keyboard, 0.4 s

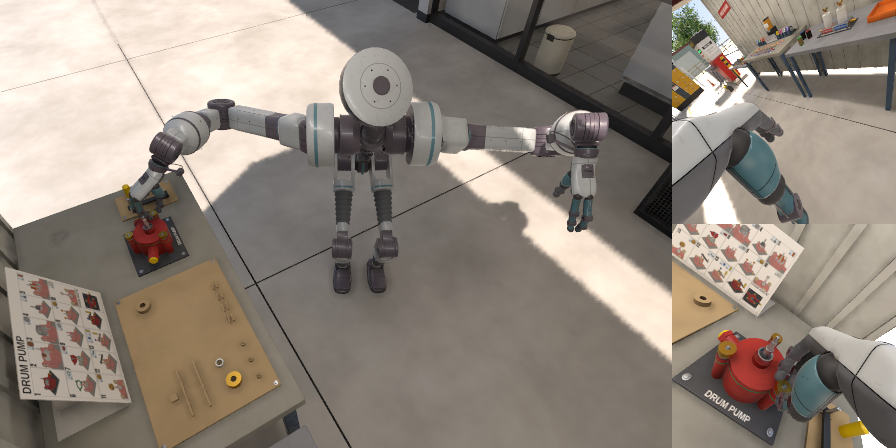R -660 1130 1049, -3 100 -3, -81 -4 -59, 16, tips 18 40 152, 34 76 154, 9 77 154. L 705 971 907, 0 100 0, -2 0 100, 119, tips 21 14 152, 30 -130 154, 6 -130 154. Base. Camera 1230, 0 75 66, 100 0 0

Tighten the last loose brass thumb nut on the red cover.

R> e4 x15 thumb 2 0 0
